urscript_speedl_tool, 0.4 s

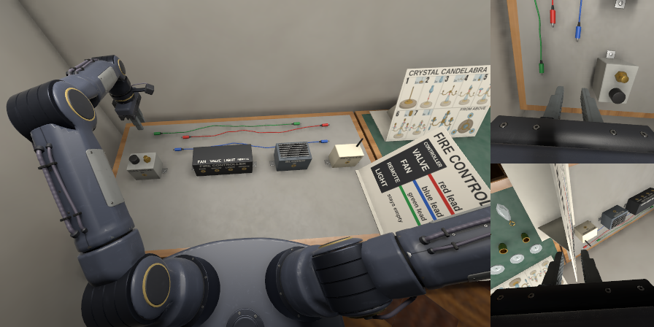R 652 465 219, -45 76 47, -87 -50 -3, 27. L -393 599 549, 0 100 -1, 7 -1 -100, 27. Base. Head -4 58. Camera 1572, 0 85 53, 100 0 0

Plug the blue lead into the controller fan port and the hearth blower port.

speedl(in_tool([-0.127, 0.120, 0.097, 0.29, 0.02, 0.46]), a=5) # right
rq_move(193) # right
speedl(in_tool([0.029, 0.000, 0.031, -0.02, 0.00, 0.00]), a=5) # left
rq_move(194) # left
set_base([0.000, 0.000, 0.000])
set_head([0.00, 0.00])
